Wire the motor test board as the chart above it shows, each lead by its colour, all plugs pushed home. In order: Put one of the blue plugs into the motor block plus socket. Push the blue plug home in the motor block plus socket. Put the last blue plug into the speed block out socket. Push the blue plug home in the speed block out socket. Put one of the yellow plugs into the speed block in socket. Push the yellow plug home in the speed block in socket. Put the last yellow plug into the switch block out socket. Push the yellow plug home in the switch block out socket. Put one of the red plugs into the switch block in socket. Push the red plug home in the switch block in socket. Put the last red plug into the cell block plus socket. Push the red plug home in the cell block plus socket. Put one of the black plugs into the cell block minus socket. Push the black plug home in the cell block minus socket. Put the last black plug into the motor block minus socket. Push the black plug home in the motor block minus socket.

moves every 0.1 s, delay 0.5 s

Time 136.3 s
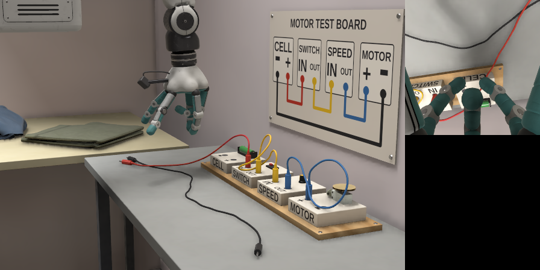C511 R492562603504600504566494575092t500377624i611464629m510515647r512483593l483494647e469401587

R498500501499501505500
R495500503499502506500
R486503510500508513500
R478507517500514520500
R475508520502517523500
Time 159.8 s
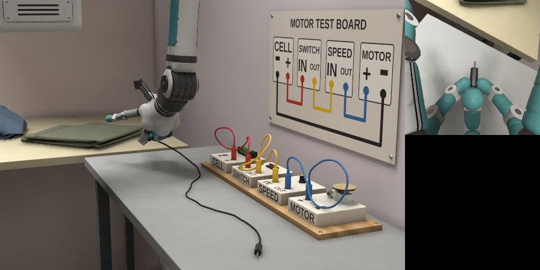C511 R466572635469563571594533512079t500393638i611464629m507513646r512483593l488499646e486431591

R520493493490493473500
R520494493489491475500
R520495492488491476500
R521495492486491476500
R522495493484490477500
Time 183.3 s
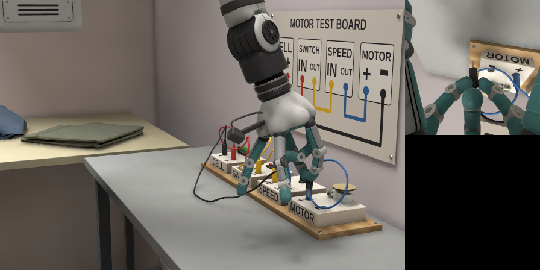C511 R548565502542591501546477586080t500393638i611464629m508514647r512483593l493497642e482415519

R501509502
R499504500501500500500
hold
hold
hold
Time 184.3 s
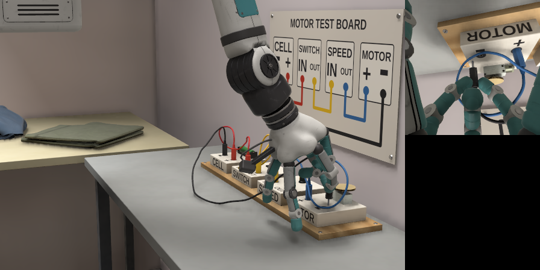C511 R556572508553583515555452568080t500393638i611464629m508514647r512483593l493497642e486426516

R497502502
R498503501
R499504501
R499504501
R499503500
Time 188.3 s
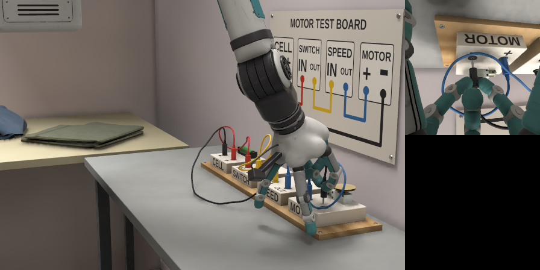C511 R555572511545582535528450582080t500393638i611464629m508514647r512483593l493498642e485430511

hold
hold
hold
hold
hold
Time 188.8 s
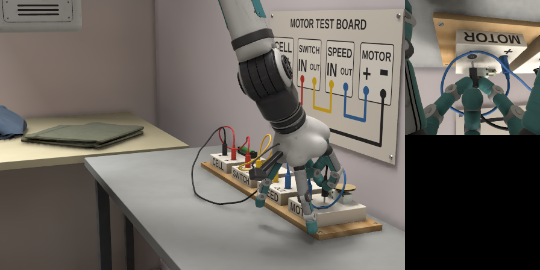C511 R555572511546582535528450582080t500393638i611464629m508514647r512483593l493498642e485430511

hold
hold
hold
R499500501
R498501501
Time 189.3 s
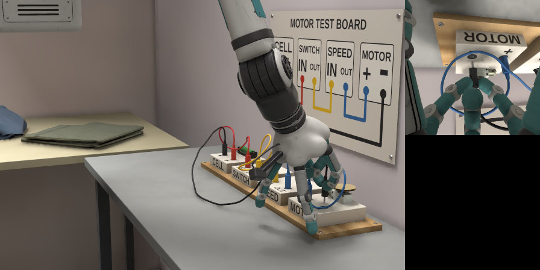C511 R555572511546582535528450582080t500393638i611464629m508514647r512483593l493498642e485430511

R498502501
R498502500
R499503500
R499503500
R499503501
R499503501
hold
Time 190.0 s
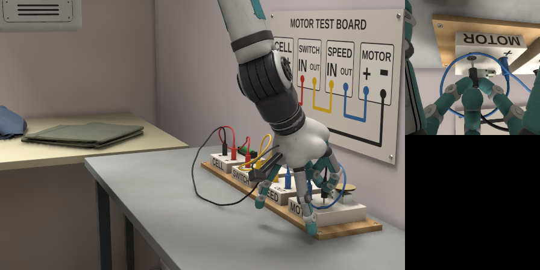C511 R555573511546582535528450582080t500393638i611464629m508514647r512483593l493498642e486431511

hold
hold
R498503500
R498505499
R497506499
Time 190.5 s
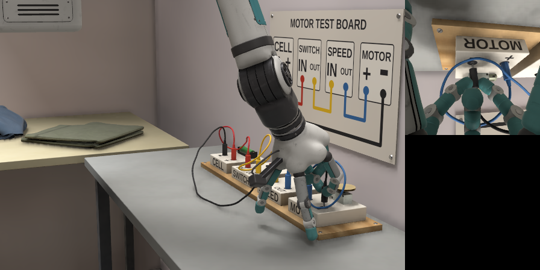C511 R555575511546582535528450582080t500393638i611464629m508514647r512483593l493498642e486432511

R497506500
hold
hold
R499500502
R500498502
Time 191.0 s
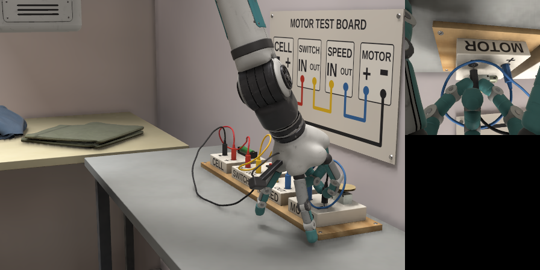C511 R555576511546582535528450582080t500393638i611464629m507516647r512483593l492499642e486434510

R500498501
hold
hold
Rt500508505m505500500l494498501
Rt500492495m508500500l493498500
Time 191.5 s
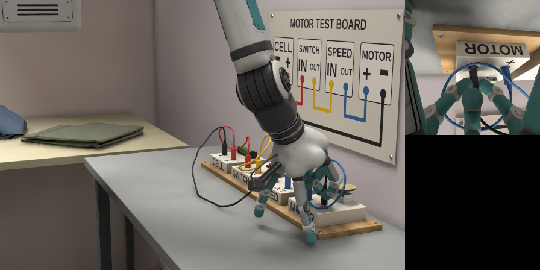C511 R555576511546582535528450582080t500393638i611464629m507515647r512483593l492498642e486434510

Rt500482486m510500500l493498500
Rt500481484m504501500l493498500
Rt500491491m498501500l494498503
Rt500497497m495500500l497498504
Rt500498498l500499503
Rl500500502
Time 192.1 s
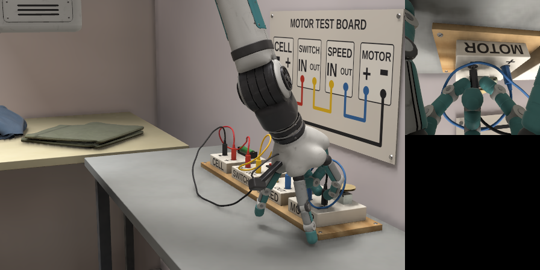C511 R555576511545582535528450582087t500386633i611464629m514514646r512483593l487497642e486434511

Rt500500499
Rl500500501
Rt500499500
hold
R499498501499500500500
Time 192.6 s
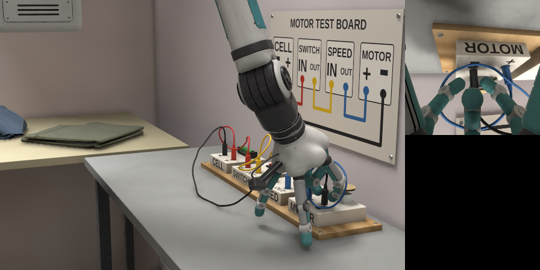C511 R555576511546582535528450582093t500376623i611464629m511515646r512483593l482494646e486433511

R500493503495499499500t500501500
R500489505492499499500t500501500
R499490505t500499499
R499492503
hold
hold
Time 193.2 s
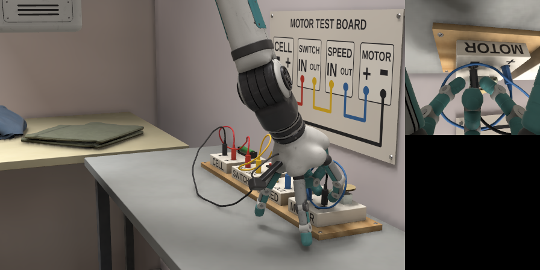C511 R555576511546582534528451583093t500375623i611464629m511514646r512483593l482494646e486432512

R499499501
hold
hold
hold
Rt500518515m495494500l507502500
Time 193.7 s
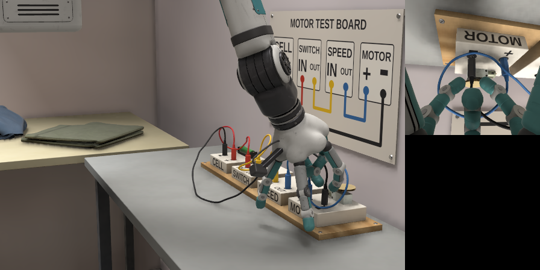C511 R555572512546584529527456586093t500376623i611464629m511514646r512483593l482494646e486428514

hold
Rm494493499l508503499
Rm493491495l510503496
Rt500501501m495493496l509503496
Rm494491494l512504494
Rm491490492
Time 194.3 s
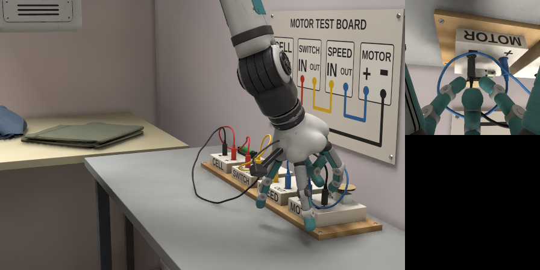C511 R556572512546584529527456586081t500389635i611464629m508511647r512483593l486496647e486428514

Rm490490491l512506492
Rm488490491l514508490
Rm487491490
Rm486491490l513509490
hold
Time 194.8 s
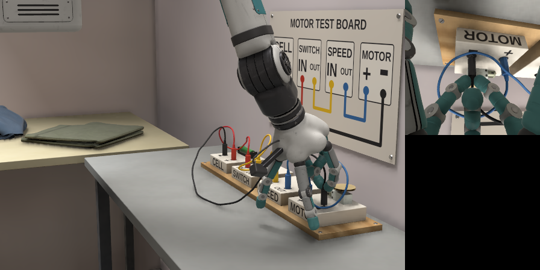C511 R556572512546584529527456586075t500393638i611464629m506506646r512483593l493496646e486428514

R499500500
R498503499
R496507499
R496510499
R496512499499500500500m496488494l512499494
R497512500m499484493l516496492
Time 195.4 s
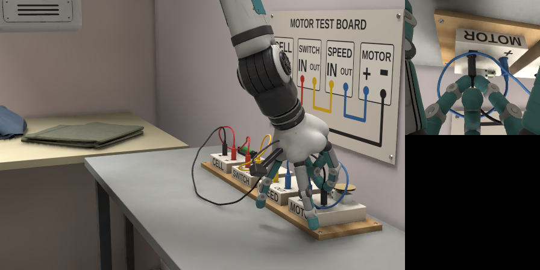C511 R556572512546584529527456586075t500393638i611464629m505507646r512483593l492497646e486428514

R497512501m501482492l518494491
Rm501482491l518494490
Rm500482491l518494490
R497507501m501482491
R497503501
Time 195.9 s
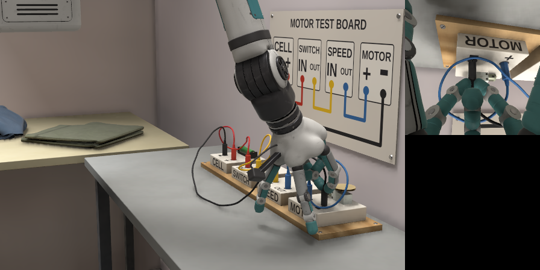C511 R555574511547584529527456586076t500393638i611464629m502510646r512483593l489500646e486430513

R498500501
R498498501
R497499501m491495496l508509495
Rm486498496l507514495
Rm485499496l507514495
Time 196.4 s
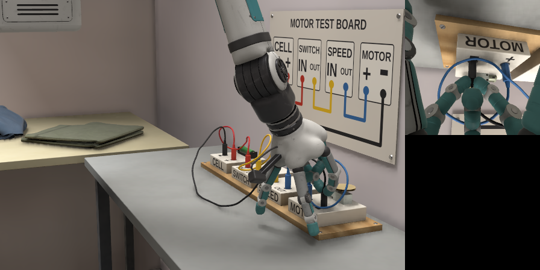C511 R555574512547583529526456586075t500393638i611464629m505507645r512483593l492496645e487430513

R499499500m484497493l509515492
Rm485492490l513512490
Rm487490490l514510490
Rt500504503m504506501l498500499
Rt500489492l493498501
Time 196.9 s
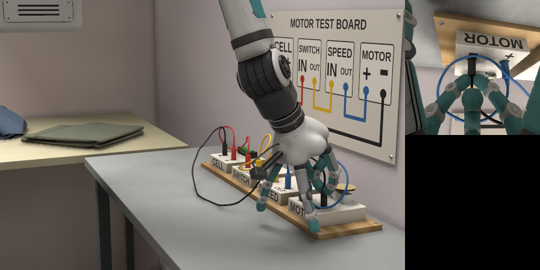C511 R555573512546584528527456586075t500393638i611464629m504508647r512483593l490499647e486429514

Rt500481485m504506501l493498501
Rm504506500l493498500
Rt500493493m504502500l497497500
Rt500497497
Rt500498498m503499500l501497500
